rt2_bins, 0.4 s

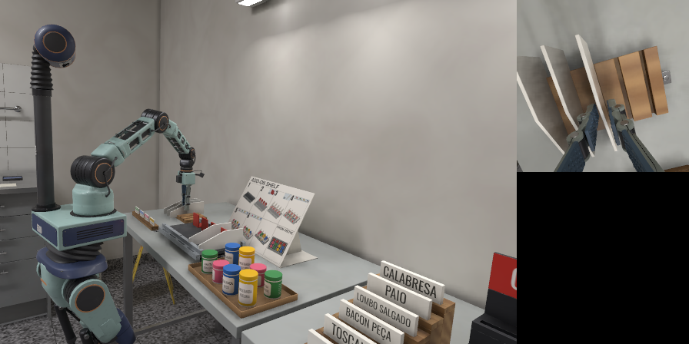R 603 243 922, 0 0 -100, -21 -98 0, 18. Base. Camera -477 -1231 1382, 74 66 -14, 67 -74 5

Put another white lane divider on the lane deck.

0 128 127 127 128 130 128 255 128 128 128
